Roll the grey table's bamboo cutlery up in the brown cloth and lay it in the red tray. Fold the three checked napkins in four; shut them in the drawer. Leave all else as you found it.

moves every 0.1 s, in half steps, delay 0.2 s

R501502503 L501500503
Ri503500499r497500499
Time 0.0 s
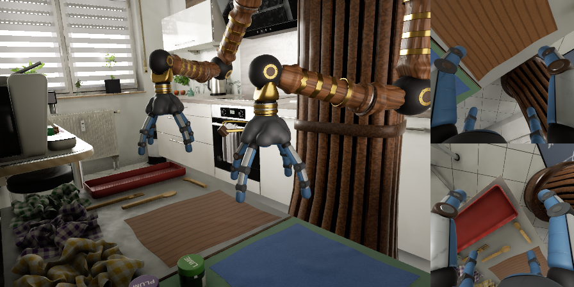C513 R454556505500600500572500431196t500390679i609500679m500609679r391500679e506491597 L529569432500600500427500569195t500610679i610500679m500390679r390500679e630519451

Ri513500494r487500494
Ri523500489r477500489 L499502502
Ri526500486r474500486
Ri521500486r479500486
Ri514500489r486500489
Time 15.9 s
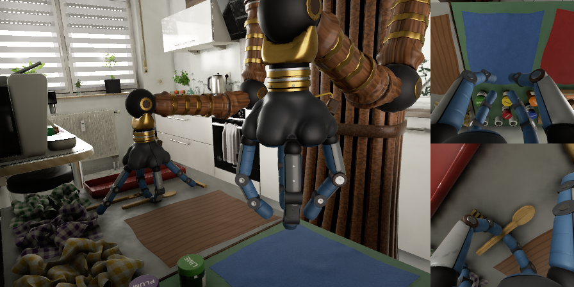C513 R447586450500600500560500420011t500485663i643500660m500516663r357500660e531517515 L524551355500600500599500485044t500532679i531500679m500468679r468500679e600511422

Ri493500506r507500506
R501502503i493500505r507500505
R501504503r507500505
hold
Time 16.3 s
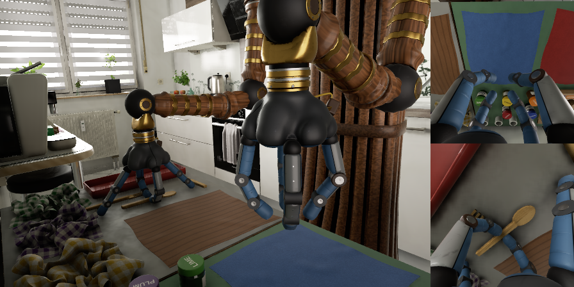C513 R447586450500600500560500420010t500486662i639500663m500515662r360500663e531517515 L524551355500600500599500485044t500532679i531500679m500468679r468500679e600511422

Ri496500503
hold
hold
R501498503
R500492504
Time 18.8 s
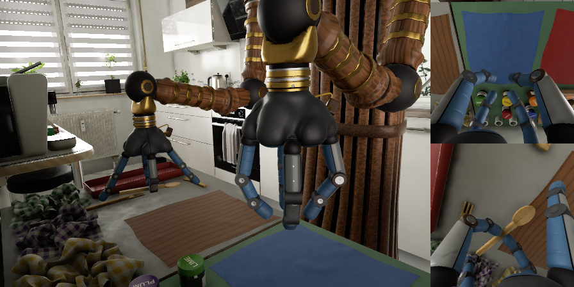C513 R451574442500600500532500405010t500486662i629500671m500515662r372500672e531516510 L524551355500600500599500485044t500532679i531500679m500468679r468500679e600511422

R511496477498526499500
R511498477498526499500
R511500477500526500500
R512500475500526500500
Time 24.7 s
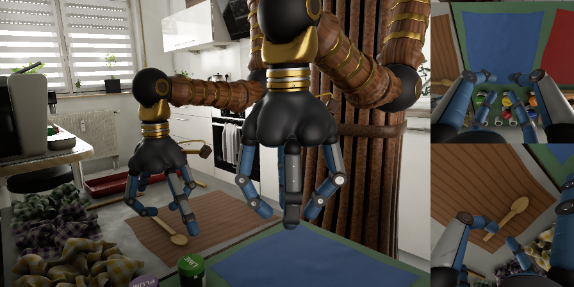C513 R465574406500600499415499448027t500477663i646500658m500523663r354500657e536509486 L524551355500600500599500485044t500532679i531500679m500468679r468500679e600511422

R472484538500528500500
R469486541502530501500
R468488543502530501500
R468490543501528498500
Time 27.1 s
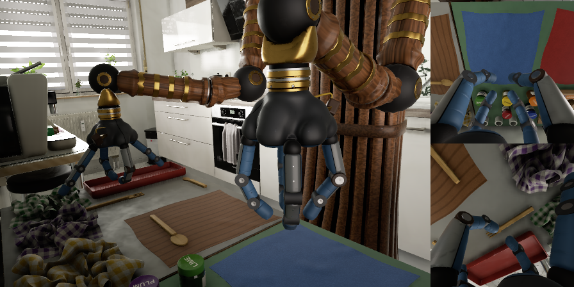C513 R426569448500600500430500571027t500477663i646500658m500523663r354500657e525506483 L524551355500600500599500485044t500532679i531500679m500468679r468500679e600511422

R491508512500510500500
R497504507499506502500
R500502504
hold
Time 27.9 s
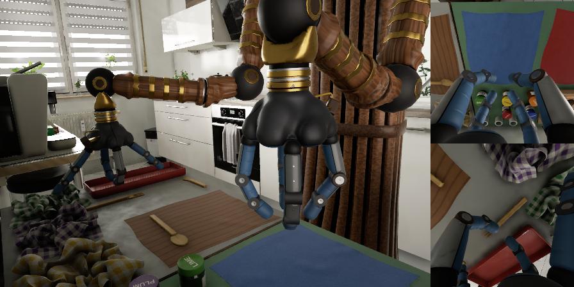C513 R422571451499600501441499581027t500477663i646500658m500523663r354500657e523505482 L524551355500600500599500485044t500532679i531500679m500468679r468500679e600511422

R501516503507500505500t500502499i499500501m500497499r503500503
R502520501506500507500t500502499i493500506m500497499r506500505e501494486
R502522501509498506500t500500501i501500499m500500501r498500499
R502520501509498506500t500501500i501500499m500499500r498500498
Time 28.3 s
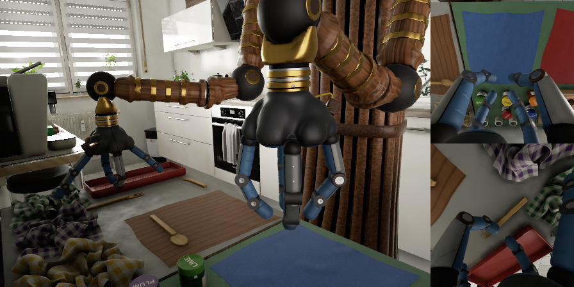C513 R422573451497600505441494581022t500479662i645500658m500521661r356500659e523506483 L524551355500600500599500485044t500532679i531500679m500468679r468500679e600511422

R500518504507500505500t500499501i505500495m500502502r495500496
R501516503505500504500
R501510503503500503500
hold
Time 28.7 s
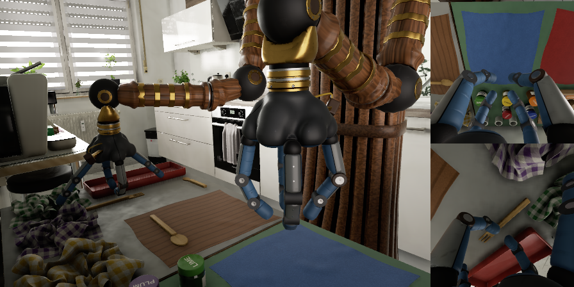C513 R422578451493599511441487579022t500479662i645500658m500521663r354500657e525506483 L524551355500600500599500485044t500532679i531500679m500468679r468500679e600511422

R501502503
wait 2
R501504503
R501508503
R503510503
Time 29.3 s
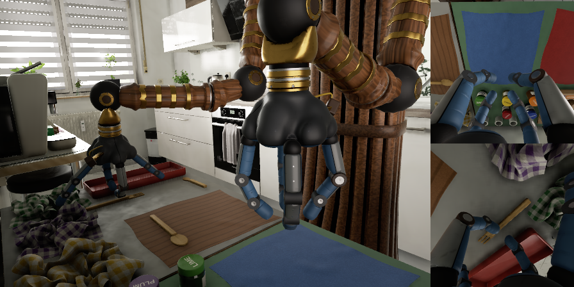C513 R422579451492599512441486579023t500479662i646500657m500521663r354500657e525506483 L524551355500600500599500485044t500532679i531500679m500468679r468500679e600511422

R503512503
R501512503
R501512503
R501510503
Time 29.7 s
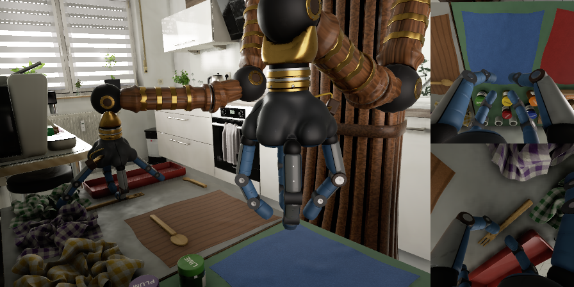C513 R422581451492599512441486579023t500479662i646500657m500521663r354500657e525506483 L524551355500600500599500485044t500532679i531500679m500468679r468500679e600511422

R501510503
R501512503
R501512503
R501508503
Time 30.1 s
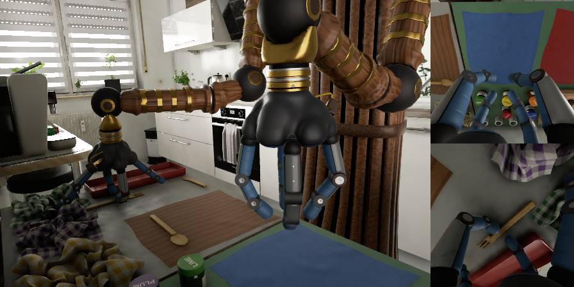C513 R422583451492599512441486579023t500479662i646500657m500521663r354500657e525507484 L524551355500600500599500485044t500532679i531500679m500468679r468500679e600511422

R501504503
hold
hold
R501504503
Rt500502500m500497500
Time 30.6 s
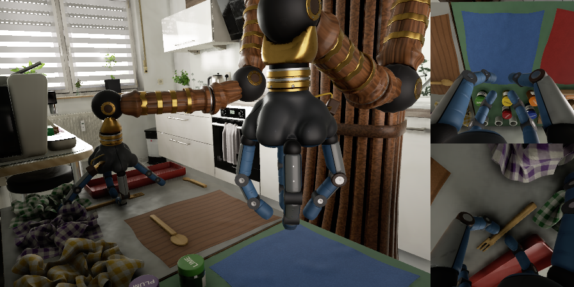C513 R422584451492599512441486579023t500479662i646500657m500521663r354500657e525507484 L524551355500600500599500485044t500532679i531500679m500468679r468500679e600511422

Rt500504500m500495500
R501502503t500504501m500495500
Rt500504501m500495500
Rt500501500m500499499
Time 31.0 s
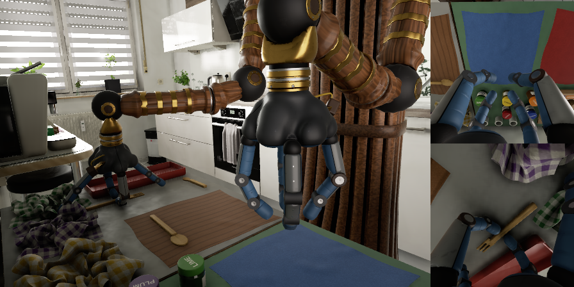C513 R422585451492599512441486579015t500483663i646500657m500517663r354500657e525507484 L524551355500600500599500485044t500532679i531500679m500468679r468500679e600511422

Rt500503498i499500502m500495497r502500502
Rt500504497i495500504m500494496r507500506
Ri492500506r509500508
Ri492500506m500496498r509500507
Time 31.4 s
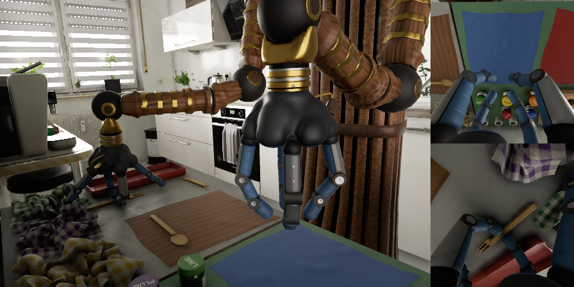C513 R422585451492599512441486579009t500485662i645500659m500513661r356500660e525507484 L524551355500600500599500485044t500532679i531500679m500468679r468500679e600511422

Ri492500506r507500505
Ri493500505r504500503
Ri492500505r501500500
R501494503i492500505
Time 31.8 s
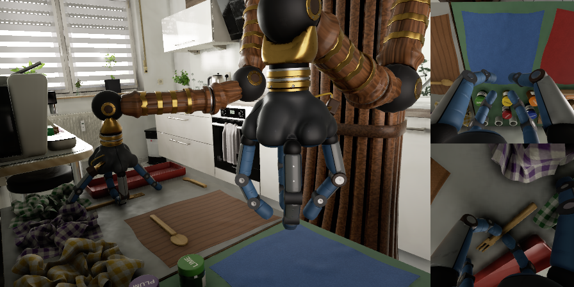C513 R422585451492599512441486579008t500486662i635500665m500513662r368500669e525507484 L524551355500600500599500485044t500532679i531500679m500468679r468500679e600511422

R503488503
R504486501i495500503r497500498
R504484501i495500503
R502482501i495500503
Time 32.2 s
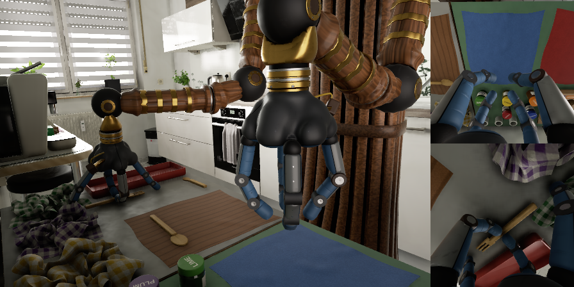C513 R422583451492599512441486579008t500486662i627500671m500513662r373500672e525507484 L524551355500600500599500485044t500532679i531500679m500468679r468500679e600511422

R502482501
R504484501
R502486501
R501492503
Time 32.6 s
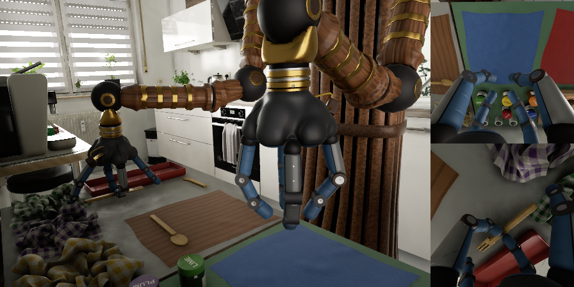C513 R423578451492599511441486579008t500486662i622500674m500513662r370500670e526507484 L524551355500600500599500485044t500532679i531500679m500468679r468500679e600511422

hold
hold
hold
R504496500498496499500
R510492497497492497500
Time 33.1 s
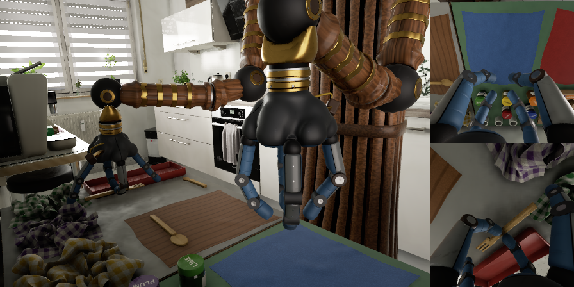C513 R423577450492599512441486579008t500486662i622500674m500513662r370500670e526507483 L524551355500600500599500485044t500532679i531500679m500468679r468500679e600511422

R515486495495488496500
R518482492493484495500
R524480488494478493500
R527478487492476493500
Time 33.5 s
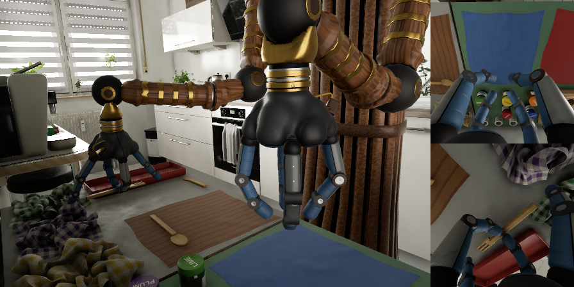C513 R425574449493599508435489575008t500486662i622500674m500513662r370500670e527507485 L524551355500600500599500485044t500532679i531500679m500468679r468500679e600511422

R527480485493476491500
R526486484493474491500
R524492482494474493500
R527498481496474494500
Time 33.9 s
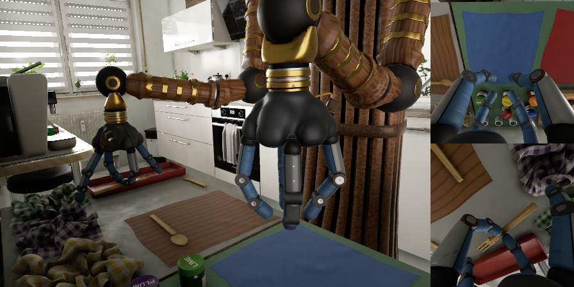C513 R430570445497600503423496564008t500486662i622500674m500513662r370500670e528508486 L524551355500600500599500485044t500532679i531500679m500468679r468500679e600511422

R527502481499474497500
R525502480498474499500
R526502478498474499500
R525502480500474500500
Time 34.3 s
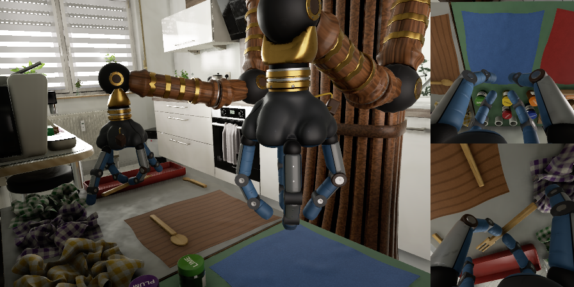C513 R436569440500600500411500546008t500486662i622500674m500513662r370500670e530509488 L524551355500600500599500485044t500532679i531500679m500468679r468500679e600511422

R525502480500474500500
R527504481499474497500
R528504479499474497500
R526502478500474500500
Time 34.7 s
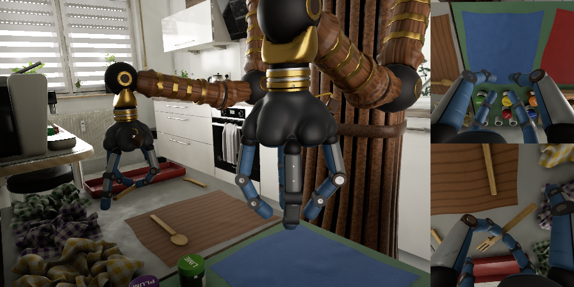C513 R442569434500600500403500524008t500486662i622500674m500513662r370500670e532510490 L524551355500600500599500485044t500532679i531500679m500468679r468500679e600511422

R526502478500472500500e505492481
R526504478498472499500
R527504476498474499500
R526504478500474500500
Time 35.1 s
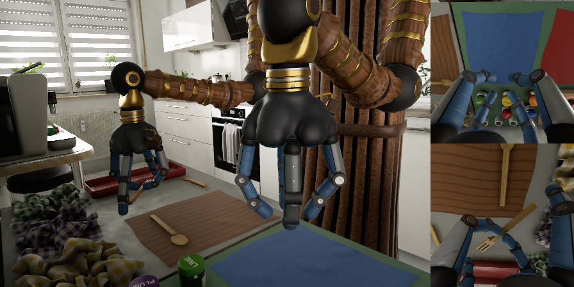C513 R448569430500600500400500506008t500486662i622500674m500513662r370500670e533511491 L524551355500600500599500485044t500532679i531500679m500468679r468500679e600511422

R528506479500474500500
R528506479500474500500
R528506479498472499500
R528506479498472499500
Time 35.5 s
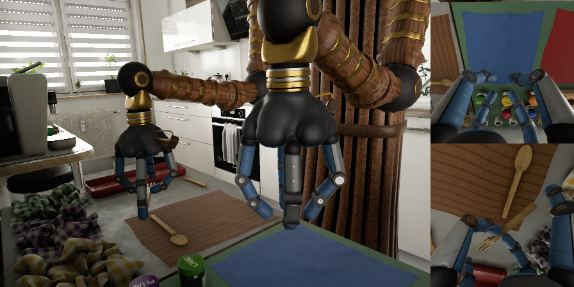C513 R453570424500600500401500485008t500486662i622500674m500513662r370500670e534511491 L524551355500600500599500485044t500532679i531500679m500468679r468500679e600511422

R529506477500474500500
R529506477500474500500
R527506476498472499500
R527508476498474499500
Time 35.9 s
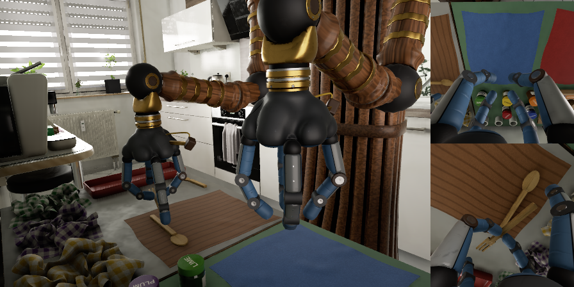C513 R460571418500600500407500464008t500486662i622500674m500513662r370500670e535511492 L524551355500600500599500485044t500532679i531500679m500468679r468500679e600511422

R530518473500480500500
R533528472500484500500
R524532482498488499500
R514532491500492500500
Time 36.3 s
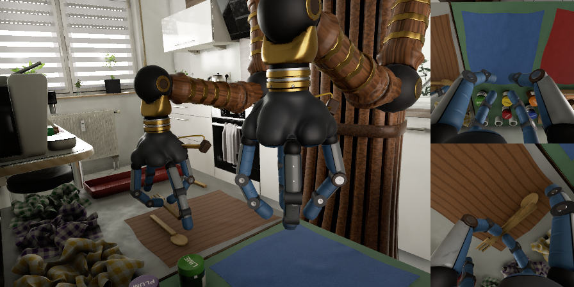C513 R466574412500600500415500447008t500486662i622500674m500513662r370500670e536511491 L524551355500600500599500485044t500532679i531500679m500468679r468500679e600511422

R505528498500496500500
R502522501498498499500
hold
hold
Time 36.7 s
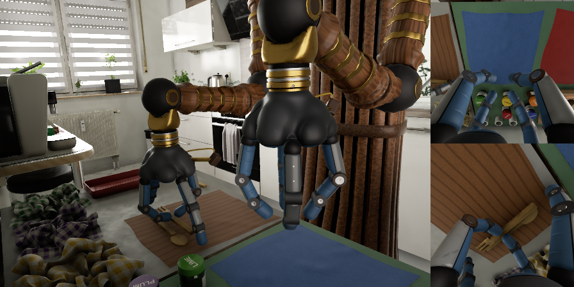C513 R470580408500600501419501441008t500486662i622500674m500513662r370500670e536511490 L524551355500600500599500485044t500532679i531500679m500468679r468500679e600511422

hold
hold
R499504504
R499506504t500502499i499500501m500497498r499500499
Rt500501500i499500500m500499500r499500500
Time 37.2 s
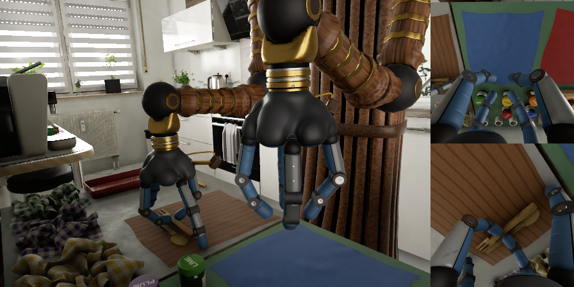C513 R470582408501600500420501441008t500486662i622500674m500513662r370500670e536511491 L524551355500600500599500485044t500532679i531500679m500468679r468500679e600511422

Rt500499500i500500499m500501500r499500500
Rt500498500i501500500m500502500
Rt500497500i501500500m500503500
Rt500495500i510500494m500506500r493500495
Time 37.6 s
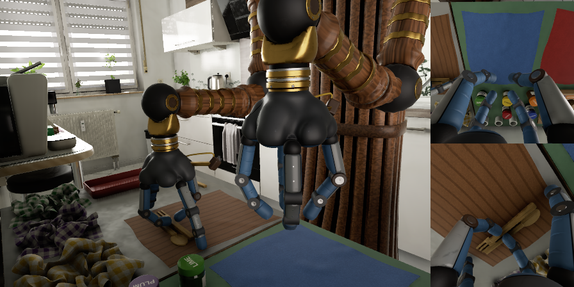C513 R469582408501600500420501441008t500486662i621500674m500513662r370500671e536511491 L524551355500600500599500485044t500532679i531500679m500468679r468500679e600511422

Ri516500490m500505501r493500495
Rt500497501i518500488m500504501r488500490
Ri514500490r490500492
Rr491500492
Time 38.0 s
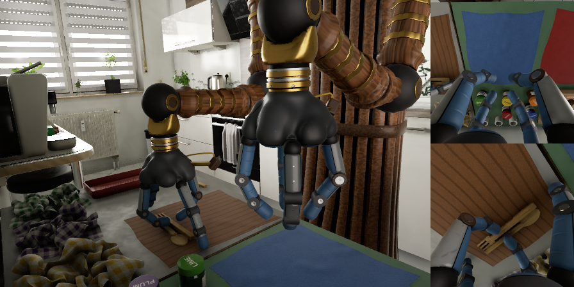C513 R469582408501600500420501441018t500481662i630500669m500519662r365500667e536511491 L524551355500600500599500485044t500532679i531500679m500468679r468500679e600511422

Ri505500496r492500493
Rr495500496
Rr495500496
R501500503
